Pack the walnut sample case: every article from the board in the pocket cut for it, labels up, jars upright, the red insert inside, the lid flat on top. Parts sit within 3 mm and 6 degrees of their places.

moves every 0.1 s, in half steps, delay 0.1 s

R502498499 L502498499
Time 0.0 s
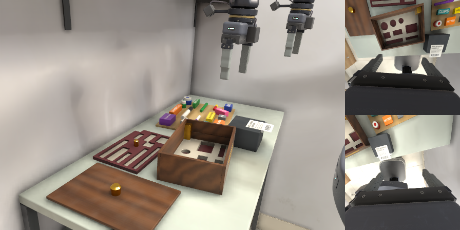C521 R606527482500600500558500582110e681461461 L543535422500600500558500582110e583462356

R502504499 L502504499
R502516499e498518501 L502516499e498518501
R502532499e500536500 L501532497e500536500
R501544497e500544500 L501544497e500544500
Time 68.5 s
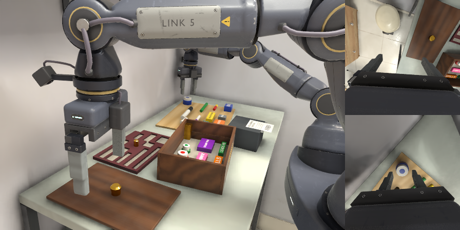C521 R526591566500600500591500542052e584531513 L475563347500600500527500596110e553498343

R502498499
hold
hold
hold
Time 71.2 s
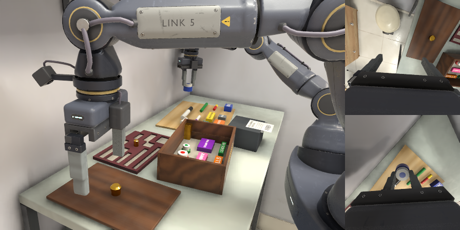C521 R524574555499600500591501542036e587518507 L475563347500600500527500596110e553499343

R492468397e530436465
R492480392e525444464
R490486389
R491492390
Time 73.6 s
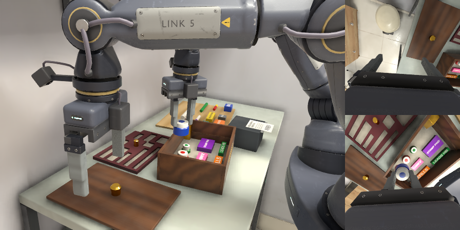C521 R510572414500600501591500542036e577500453 L474564347500600500527500596110e553499343

R497564464
R500576488
R502576499
R504560502
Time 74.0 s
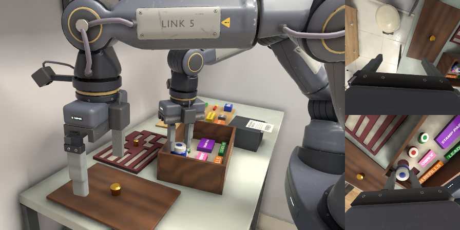C521 R510588408499600500591500542036e572505450 L474564347500600500527500596110e553499343

R502536503
R501518502
hold
hold
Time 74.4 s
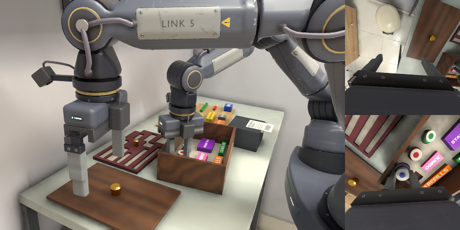C521 R510593409499600500591501542036e571506449 L474564347500600500527500596110e553499343

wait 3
R502498503
hold
R502498503
hold
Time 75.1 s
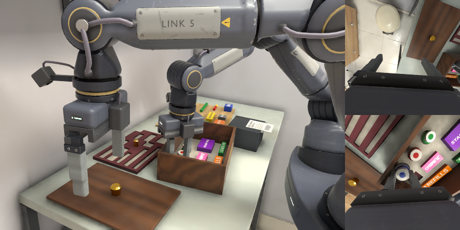C521 R510593409499600500591501542036e571506450 L474564347500600500527500596110e553499343

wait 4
R503498501
R506498501503500501500
hold
R503500501
R501502502
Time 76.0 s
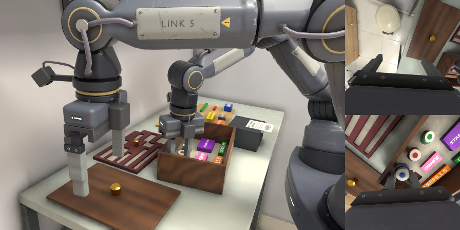C521 R510593409499600501591500542036e572506449 L474564347500600500527500596110e553499343

R501506502
R503512501
R503518501
hold
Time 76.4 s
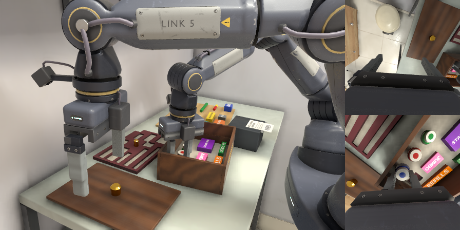C521 R510595409499600501591500542036e571507449 L474564347500600500527500596110e553499343

R501502502
hold
hold
R503498501500500500504
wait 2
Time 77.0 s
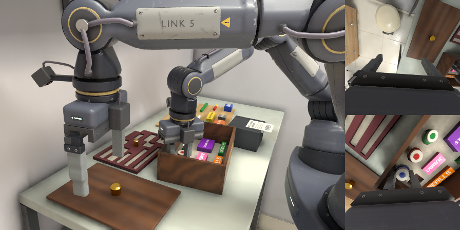C521 R510596409499600502591500542036e570507449 L474564347500600500527500596110e553499343

hold
hold
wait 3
R503474501
R503446501
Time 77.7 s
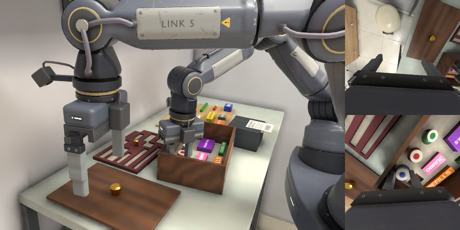C521 R510596409499600502591500542040e571506449 L474564347500600500527500596110e553499343

R503426501498498501500
R506424506500492500508
R516434530500480500500e522478531
R528454556500468500500e528474553
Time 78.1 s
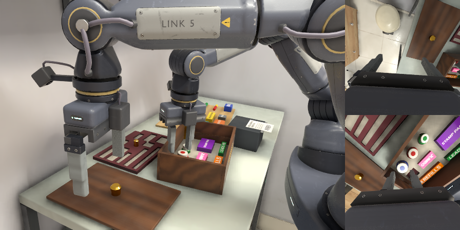C521 R511580410499600501589500546040e576501452 L474564347500600500527500596110e553499343

R535474575500464500500e533474562
R538486580500462500500e537474564
R540494583502462499500
R541496585502462499500
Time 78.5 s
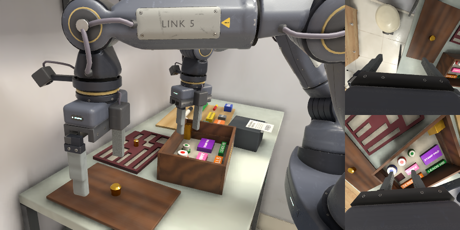C521 R518575426498600501573501568048e585495466 L474564347500600500527500596110e553499343

R541498585501462497500
R541500585499462498500
R540500583500462500500
R539498582500464500500
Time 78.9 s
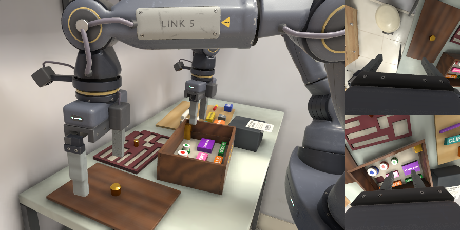C521 R527576444499600500550500586048e596491478 L474564347500600500527500596110e553499343

R540498583502464499500
R540498583502462499500
R540498583500462500500
R539498582500462500500
